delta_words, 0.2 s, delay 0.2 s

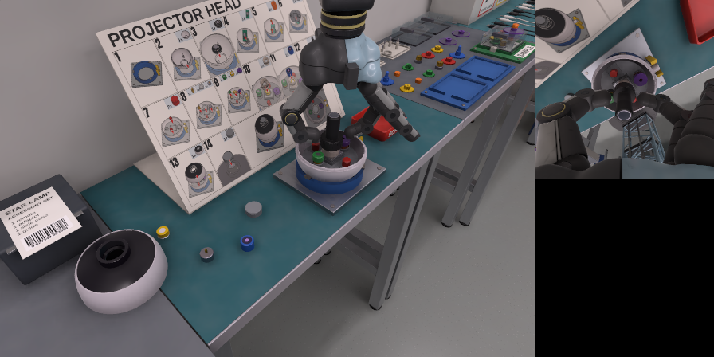R 94 355 505, 0 100 0, 99 0 13, 40, tips 0 -33 157, 30 125 157, 0 30 160, -30 123 158. Camera 439, -3 66 75, 100 4 0

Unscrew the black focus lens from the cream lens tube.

R right 1 down 3 near 1 cw 43t500500500i500501500m500500500r500501499
